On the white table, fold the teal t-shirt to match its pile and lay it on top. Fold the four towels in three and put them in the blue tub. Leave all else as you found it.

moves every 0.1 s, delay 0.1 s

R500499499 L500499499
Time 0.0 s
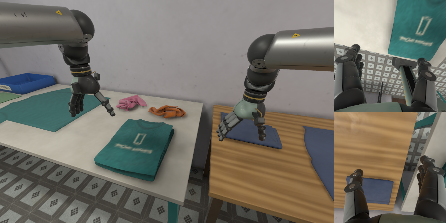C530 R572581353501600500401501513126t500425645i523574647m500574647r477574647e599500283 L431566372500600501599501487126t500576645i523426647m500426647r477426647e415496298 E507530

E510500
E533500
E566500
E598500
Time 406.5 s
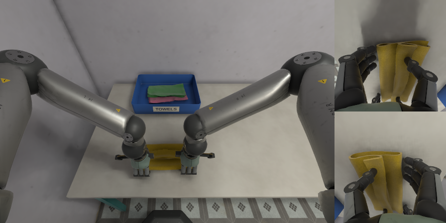C548 R526658319500599516499516401067t500457645i523542647m500542647r477542647e584545323 L477659317500599517501483599068t500544645i523458646m500458647r477458646e420544322 E500548

R500501496t500502500i500498500m500498500r500499500 L500501496t500498500
R500500495501500500500 L500499495501500500500
R500499495502500500500t500506500i500497500m500497500r500497500 L500499496502500500500t500495500i500502500m500502500r500502500
R500499496t500503500 L500499496t500499500
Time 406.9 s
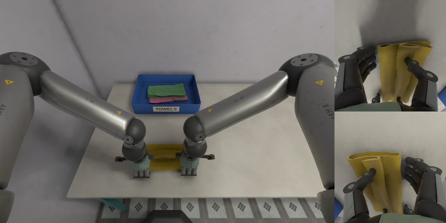C548 R526659318500598518499518402066t500458645i523541647m500541647r477541647e583546323 L477659316500598518501482598066t500543645i523459647m500459647r477459646e421545323 E500548

R500500496502500500500t500505500i500495500m500495500r500495500 L500499496502500500500t500496500i500505500m500505500r500505500
R500500496t500504500i500495500m500495500r500495500 L501499496t500495500i500505500m500505500r500505500
R500499495502500500500t500502500i500499500m500499500r500499500 L501500495502500500500i500505500m500505500r500505500
R500499495502500500500t500507498i500497499m500497499r500497499 L500500496502500500500t500495500i500505500m500505500r500505500
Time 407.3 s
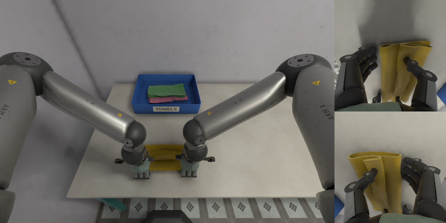C548 R526659316500598520499520402057t500462645i523536647m500536647r477536647e582546323 L477659315500598521501479598058t500539645i523463647m500463647r477463646e423545323 E500548

R500500496502500500500t500503500i500497500m500497500r500497500 L500500496502500500500t500495500i500505500m500505500r500505500
R500500496502500500500t500505500i500495500m500495500r500495500 L500499495503500500500t500495500i500505500m500505500r500505500
R500499496503500500500t500505500i500495500m500495500r500495500 L500499495503500500500t500495500i500505500m500505500r500505500
R500499495503500500500i500495500m500495500r500495500 L500500495503500500500t500495500i500505500m500505500r500505500
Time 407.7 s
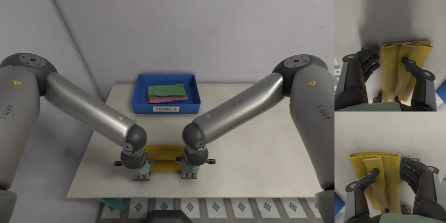C548 R526659315500597523499523403049t500466645i523533647m500533647r477533647e580547324 L477659313500597524501476597048t500534645i523469647m500469647r477468646e425546324 E500548

R500499495503500500500t500505500i500495500m500495500r500494500 L500500496504500500500t500495500i500505500m500505500r500505500
R500500496504500500500t500505500i500495500m500495500r500495500 L500499496504500500500t500495500i500505500m500505500r500505500
R500500496504500500500t500505500i500495500m500495500r500495500 L500499496504500500500t500495500i500505500m500505500r500505500
R500500495504500500500t500505500i500495500m500495500r500495500 L500500495504500500500t500495500i500505500m500505500r500505500
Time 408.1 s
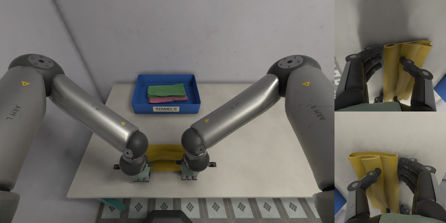C548 R526659314500596528499528404038t500471645i523527646m500527647r477527647e577548325 L477659312501596530500470596037t500529645i523474647m500474647r477474646e428547325 E500548

R500500495504500500500t500505500i500495500m500495500r500495500 L500500495505500501500t500495500i500505500m500505500r500505500
R500500497503500500500t500502500i500499500m500499500r500499500 Lt500495500
Rt500507498i500497499m500497499r500496499 Lt500497499i500502500r500501500
R500499499t500512496i500494498m500494498r500494498 Lt500499500r500501500
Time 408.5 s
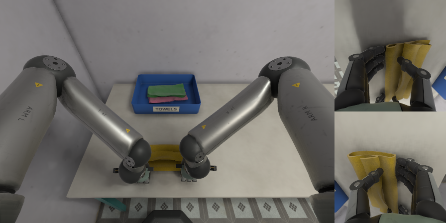C548 R526659313500595533499533405030t500475645i523523646m500523647r477523647e574549325 L477659311500594534501466594027t500524645i523479647m500479647r477479646e433548325 E500548

R500499499t500513496m500493498r500493498 Lt500498500i500501500m500501500
Ri500494499r500494499 Lt500494498i500503499m500503499r500503499
Rt500494503i500502502m500502502r500503502 Lt500499500i500501500m500501500r500501500
Rm500504502r500504502 Li500499500m500499500
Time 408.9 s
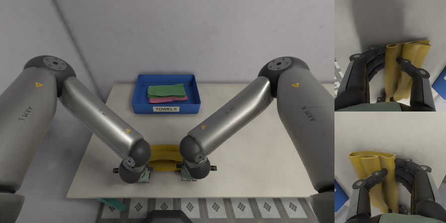C548 R526659313500595533499533405012t500487641i523517645m500517645r477516645e574549325 L477659311500594534501466594022t500521644i523481646m500481646r477480646e433548325 E500548

Lr500499501
Rr500502500 Li500499500m500499500
Ri500501500
hold
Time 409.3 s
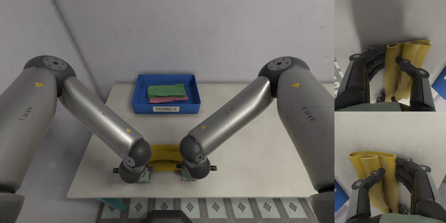C548 R526659313500595533499533405025t500478645i523521647m500521647r477521647e574549325 L477659311500594534501466594024t500522645i523480646m500480646r477480647e433548325 E500548

R500497499t500497500i500503500m500503500r500503500 L500497499t500504500i500496500m500496500r500496499
R501493499t500495500i500504500m500504500r500504500 L499493500t500505500
R501490499501500500500t500497500i500503500m500502500r500503500e498490500 L499490500t500504500r500497500
R501489499t500495500i500505500m500505500r500505500 L499489500t500505500i500495500m500495500r500495500
R501491500t500498500i500502500m500502500r500502500 L499491500499500500500t500503500i500497500m500497500r500497500
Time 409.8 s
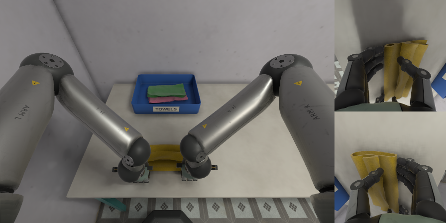C548 R526657313500594533499533406031t500475645i523524647m500524647r477524647e573545325 L477657311500594534501466594032t500526645i523476646m500476646r477476646e432545325 E500548

R500496502499500500500t500495500i500505500m500505500r500505500 L500496502t500506500i500494500m500494500r500494500
R500499503498500500500t500498500i500501500m500502500r500501500 L501499503498500500500t500503500i500498500m500497500r500497500
R500499504498500500500t500495500i500504500m500505500r500505500 L501500503t500505500i500495500m500495500r500495500
R500499503498500500500t500498500i500501500m500502500r500502500 L500499503498500499500t500503500i500498500m500498500r500498500e492497498
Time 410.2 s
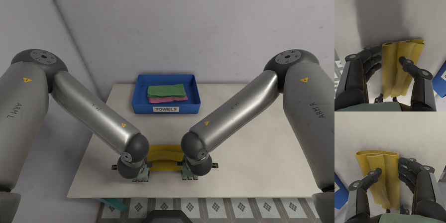C548 R527655314500595532499532405039t500471645i523528647m500528647r477528647e576544324 L477655312500595532501468595041t500530645i523471646m500471647r477471646e429544324 E500548

R500499502498500500500t500495500i500505500m500504500r500505500 L500499502498500500500t500506500i500495500m500495500r500495500
R499499503498500500500t500498500i500502500m500501500r500501500 L500499502498500500500t500503500i500497500m500498500r500497500
R500500503498500500500t500495500i500505500m500504500r500504500 L500500502498500500500t500506500i500494500m500495500r500494500
R500500503498500500500t500498500i500502500m500502500r500501500 L500500503498500500500t500502500i500497500m500497500r500497500
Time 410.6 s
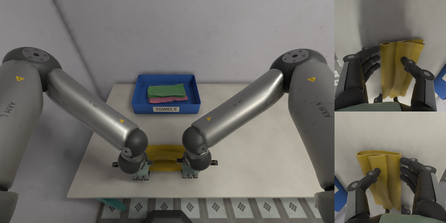C548 R527655316500596529499529404045t500468645i523531647m500531647r477531647e579544324 L477655314500596529501471596049t500534645i523467646m500468647r477467646e426543324 E500548

R500500503498500500500t500495500i500505500m500505500r500505500 L500499503498500500500t500505500i500495500m500494500r500495500
R500499503498500500500t500498500i500502500m500502500r500502500 L500499502498500500500t500503500i500498500m500497500r500498500
R500499502498500500500t500495500i500505500m500505500r500505500 L500499503498500500500t500506500i500495500m500495500r500495500
R500499502498500500500t500498500i500502500m500502500r500502500 L500499503498500500500t500503500i500498500m500498500r500498500
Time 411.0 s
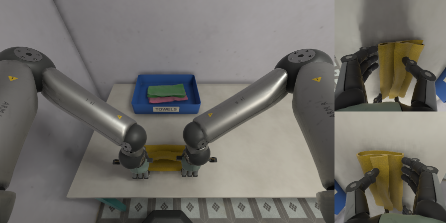C548 R527655317500597525499525403052t500464645i523535647m500534647r477534647e581543323 L477655315500597526501474597057t500538645i523463646m500463647r477463646e424542323 E500548

R500500503498500500500t500495500i500505500m500505500r500505500 L500499503498500500500t500505500i500495500m500495500r500495500
R500500503498500500500t500498500i500502500m500502500r500502500 L500500502498500500500t500502500i500498500m500498500r500498500
R500499503498500500500t500495500i500505500m500505500r500505500 L500500502498500500500t500505500i500495500m500495500r500495500
R500499503498500500500t500498500i500502500m500502500r500502500 L500499503498500500500t500503500i500498500m500498500r500498500
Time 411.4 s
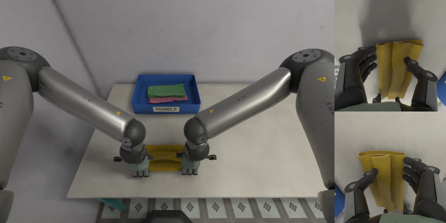C548 R527655319500597522499522403059t500461645i523538647m500538647r477538647e583543323 L477656317500597523501477597065t500542645i523460646m500459647r477460646e422542323 E500548

R500499503498500500500t500494500i500505500m500505500r500505500 L500499503498500500500t500506500i500495500m500495500r500495500
R500500503498500500500t500497500i500502500m500502500r500502500 L500500503498500500500t500502500i500498500m500498500r500498500
R500500503498500500500t500494500i500505500m500505500r500505500 L500500502498500500500t500505500i500495500m500495500r500495500
R500499503498500500500t500498500i500502500m500502500r500502500 L500499502498500500500t500502500i500498500m500498500r500498500
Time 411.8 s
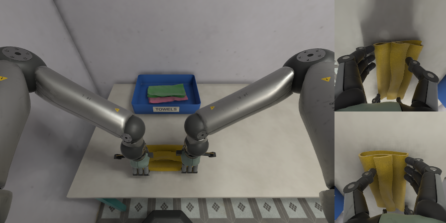C548 R527655320500598519499519402067t500457645i523542647m500542647r477542647e585543322 L477656318500598520501480598072t500546645i523456647m500456647r477456646e420542322 E500548

R500499503498500500500t500495500i500505500m500505500r500505500 L500499503498500500500t500505500i500495500m500495500r500495500
R500501502498500500500t500497500i500502500m500502500r500503500 L500501502498499499500t500502500i500498500m500498500r500498500
R500504500497500500500t500494500i500505500m500505500r500506500 L500504501497500499500t500505500i500495500m500495500r500495500
R500506499496500500500t500497500i500502500m500503500r500502500 L500505500496500500500t500502500i500498500m500498500r500498500
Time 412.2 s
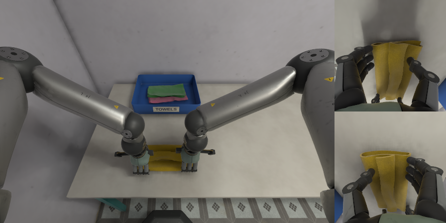C548 R527656322500599516499516401074t500453645i523546647m500545647r477546647e586544322 L477656320500599517500483599079t500549645i523452647m500452647r477452646e418542322 E500548

R500506500497500500500t500495500i500505500m500506500r500505500 L500506499497500500500t500505500i500495500m500495500r500495500
R500506500497500500500t500497500i500503500m500503500r500502500 L501506499497500500500t500502500i500499500m500499500r500499500
R500506499497500501500t500494500i500507500m500505500r500505500 L500506499496500500500t500505500i500496500m500496500r500496500
R500505499498500501500t500492500i500511500m500507500r500507500 L500504499t500505500i500496500m500496500r500496500
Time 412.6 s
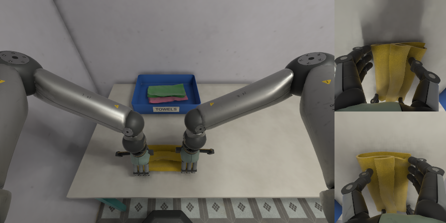C548 R527659322500599510500510401083t500449645i523550647m500550647r477550647e587546322 L477659320500599511500489599086t500552645i523449647m500449647r477449646e417544322 E500548

R500502499499500500500i500508500r500507500 L500502499499500500500t500504500
R500500499t500494500i500504500
Rt500495499
Rt500496499
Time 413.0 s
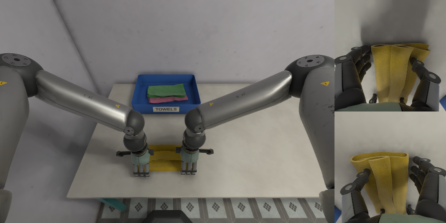C548 R527660322500600509499509400096t500442646i523558647m500556647r477556647e587546322 L477660320500600509500491600093t500556645i523445647m500445647r477445647e417545322 E500548

Rt500500499 Lt500498500i500501500m500501500r500501500
Rt500502500i500497500m500498500r500498500 Li500502500m500502500r500502500
R500500497t500505501i500499500m500499500r500499500 L500499497t500497500i500501500m500501500r500501500
R500500496t500501501i500501500m500500499r500501500 L500500496t500497500i500504500m500504500r500504500
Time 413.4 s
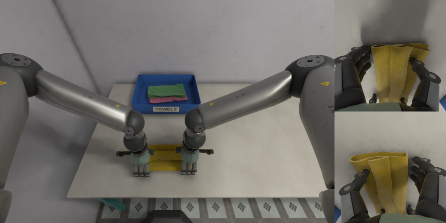C548 R527660322500600509499509400096t500442645i523557647m500556647r477556647e587546322 L477660320500600509500491600091t500555645i523446647m500446647r477446646e417545322 E500548

R500500495499500500500t500504500i500498500m500497500r500498500 L500500496t500498500i500501500m500501500r500501500
R500499495i500496500m500496500r500496500 L500500496t500501500
R500499496500500500500t500505499m500495500 L500500496t500498500i500503500m500502500r500503500
R500499496501500500500t500503500i500496500m500495500r500496500 L500499496t500496500i500505500m500505500r500505500
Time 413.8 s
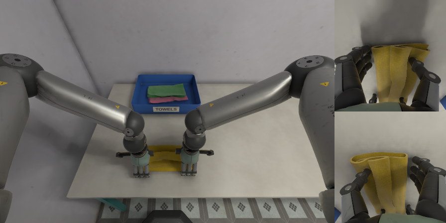C548 R527660320500600508499508400090t500445645i523554647m500553647r477554647e587547322 L477660318500600509501491600089t500554645i523448647m500448647r477448646e418545322 E500548

R500500496t500504500i500495500m500495500r500495500 L500499496t500495500m500506500
R500500496t500506500i500493500m500495500 L501499496501500500500i500505500r500505500
R500500496501500500500t500509500i500495500m500495500r500495500 L501500495t500496500i500505500m500505500r500505500
R500499496t500509500i500496500m500495500r500496500 L500500495t500493500i500505500m500505500r500505500
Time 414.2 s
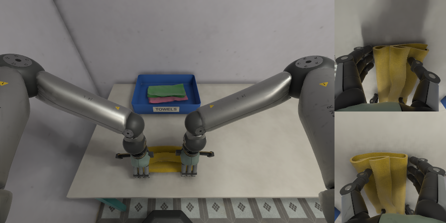C548 R527660319500600509499509400081t500449645i523549647m500548647r477549647e586547322 L477660317500599510500490599080t500550645i523453647m500453647r477453646e418545322 E500548

R500499496t500508500i500496500m500495500r500495500 L500500496501500500500t500491500i500505500m500505500r500505500
R500499496501500500500t500507500i500496500m500495500r500495500 L500499496t500490500i500505500m500505500r500505500
R500500495t500506500i500495500m500495500r500495500 L500499496501500500500t500492500i500505500m500505500r500505500
R500500495501500500500t500507500i500495500m500495500r500495500 L500499496t500496500i500505500m500505500r500505500
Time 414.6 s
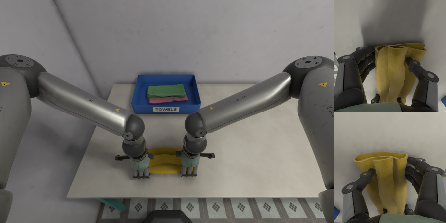C548 R527660317500599510499510401068t500457645i523544647m500542647r477544647e586547322 L477660315500599511500489599067t500543645i523459647m500458647r477459646e418546322 E500548

R500499496t500504500i500495500m500495500r500495500 L500500496501500500500t500496500i500505500m500505500r500505500
R500499496502500500500t500504500i500495500m500495500r500495500 L500500496502500500500t500495500i500505500m500505500r500505500
R500499496503500500500t500505500i500494500m500495500r500495500e496499501 L500499496503500500500i500505500m500505500r500505500
R500499495503500500500m500495500r500495500e495498501 L500498496504500500500t500495500i500505500m500505500r500505500
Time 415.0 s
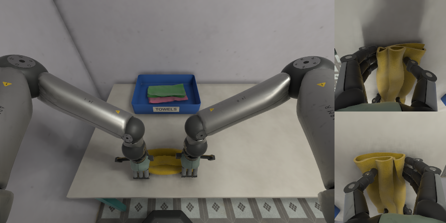C548 R527660316500599513499513401058t500461645i523539647m500537647r477539647e585547323 L477660314501599513500487599057t500539645i523464647m500464647r477464646e419546322 E500548

R500499495504500500500t500505500i500495500m500495500r500495500 L499499495504500500500t500495500i500505500m500505500r500505500e508498502
R500499495504500500500t500505500i500495500m500495500r500495500 L500499496504500500500t500495500i500505500m500505500r500505500e507499502
R500499496504500500500t500505500i500495500m500495500r500495500 L501498496504500500500t500495500i500505500m500505500r500505500
R500499496505500500500t500505500i500494500m500495500r500495500 L500499495505500501500t500495500i500505500m500505500r500505500
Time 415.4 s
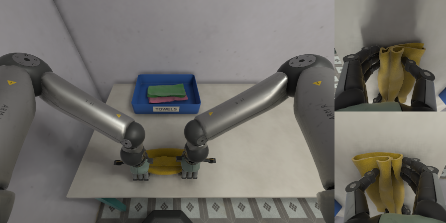C548 R527660315500598518499518402048t500466645i523533647m500532647r477533647e582547323 L477660313501598519500481598047t500534645i523469647m500469647r477469647e422546323 E500548

R501499495505500499500t500505500i500494500m500495500r500495500 L500500495505500501500t500495500i500505500m500505500r500505500
R501499495506500499500t500505500i500494500m500495500r500494500 L500499495506500500500t500495500i500505500m500505500r500505500
R500499495506500500500t500505500i500494500m500495500r500494500 L500499496506500500500t500495500i500504500m500505500r500504500
R500499497504500500500t500502500i500498500m500499500r500499500 L500499497504500500500t500497500i500501500m500502500r500501500
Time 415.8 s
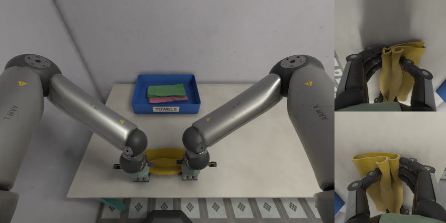C548 R527659313500597526500526403037t500471645i523527647m500526647r477528647e578548324 L477660311500596527500473596037t500529645i523475647m500474647r477475647e427547324 E500548

R500500498t500507498i500496499m500496499r500496499 Lt500492498i500504499m500504499r500504499
Rt500512496i500494498m500494498r500494498 Lt500488496i500507498m500506498r500507498
Rt500513496i500493498m500493498r500493498 Lt500488496m500507498
Rm500495499 Lt500492498i500505499r500505499
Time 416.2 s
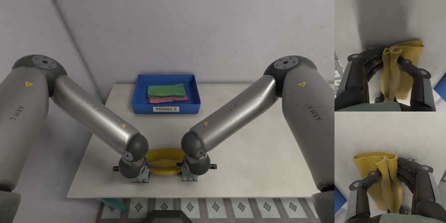C548 R527660313500596528500528404025t500479643i523522646m500521645r477523646e577548325 L477660311500596529501471596024t500521643i523480646m500479646r477479645e428547325 E500548

Rt500504500r500497500 Lt500497500i500502500m500502500r500502500
Rt500500501m500498501 Lt500500501
Rt500498502i500500501m500499501r500500501 Lt500502501i500500501r500500501
Rt500498502 Lt500502501m500501501
R500499498t500498501 L500499498t500502501m500500501r500499501
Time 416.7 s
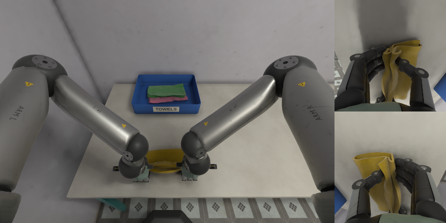C548 R527660313500596528500528404019t500482643i523519646m500519646r477519646e577548325 L477660311500596529501471596019t500518643i523482646m500481646r477482646e428547325 E500548

R500498496501500500500t500496501i500502501m500501500r500502501 L500498496501500500500t500503501i500498500m500498500r500498500
R500496493t500495501i500503501m500503501r500503501 L500497494t500505501i500496500m500497500r500496500
R500496492t500492501i500507500m500507500r500506500 L500496493501500500500t500508501i500493500m500494500r500493500
R500496493501500500500t500496501i500503500m500503500r500502500 L500496492t500504501i500496501m500497501r500497501
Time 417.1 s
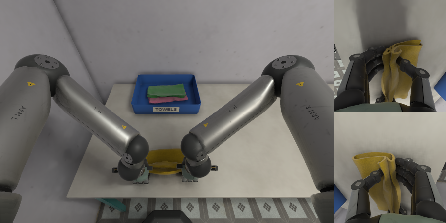C548 R527658311500596529500529404026t500478645i523521647m500521647r477522647e575548325 L477659309500595530500470595026t500523644i523479646m500479646r477478646e430547325 E500548

R500497493t500494500i500505500m500505500r500504500 L500497492t500506501i500495501m500495501r500495501
R500497493t500495500i500504500m500504500r500504500 L500497493m500496500
R500496492t500496500 L500496492t500503500i500497500
R500496492499500500500 L500496491499500500500
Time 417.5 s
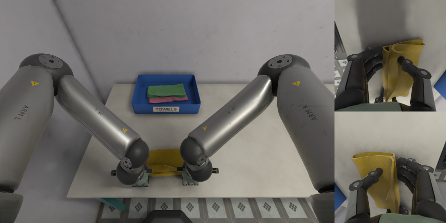C548 R527657308500595530500530405036t500472645i523526647m500526647r477527647e572547325 L477657306500595530500470595036t500528645i523474647m500474647r477474647e433546325 E500548

R500496491r500501500 L500496491
R500496492499500500500 L500496492499500500500
R500496492498500500500 L500496492498500500500
R500495493497501500500t500498500i500501500m500501500r500501500 L500495493497500501500t500502500i500499500m500499500r500498500
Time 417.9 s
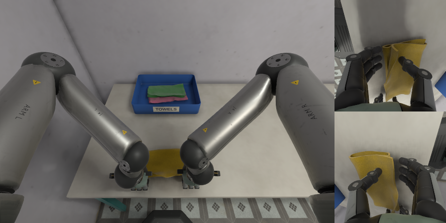C548 R527656305500596527500527404038t500471645i523527646m500527647r477527647e572546325 L477656303501596528500472596037t500528645i523473647m500473646r477474647e433546325 E500548

R500492496495500500500 L500492497496500501500
R500489500494500500500t500497500i500502500m500502500r500502500 L500490500494500500500t500503500i500498500m500498500r500497500
R500488501493500500500i500502500m500502500r500502500 L500489501493500500500i500498500m500498500
R499490501494500500500 L501490500493500499500
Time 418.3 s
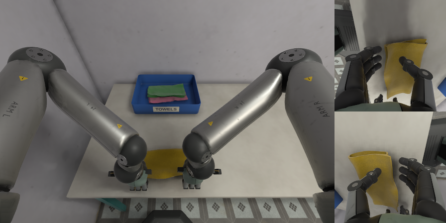C548 R527652304500598519499519402042t500469645i523529647m500529647r477529647e578542324 L477652303500598520501480598041t500530645i523472647m500472647r477471647e427542324 E500548

R499495500
L500498499
R500499499 L500499499
hold
R500501499500499500500 L501501499
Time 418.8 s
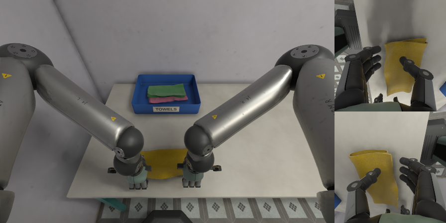C548 R527651304500599517499517401043t500469645i523530647m500530647r477530647e580541323 L477651303500599517501483599043t500531645i523471647m500471647r477471647e424540323 E500548

R499504501499498500500 L501505500500498500500
R499508504499498500500t500501500i500499500r500499500 L501508501499497500500t500499500e501504501
R498511505499497500500m500499500 L501511502499497500500
R498512504499497500500 L501513502499497501500
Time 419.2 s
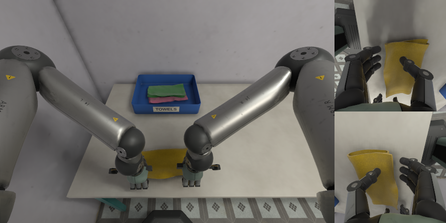C548 R526654306500599515502515401043t500469645i523529647m500530647r477529647e581544324 L477654303500599516498484599043t500531645i523471647m500471647r477471647e425543324 E500548

R498513504499497500500 L501513501499497500500
R499513503 L501512501i500501500m500501500r500501500
R499511502500499501500e501505500 L500510501500499500500
R499508501t500503500i500497500m500497500r500497500e501504500 L500508500t500497500i500503500m500503500r500503500
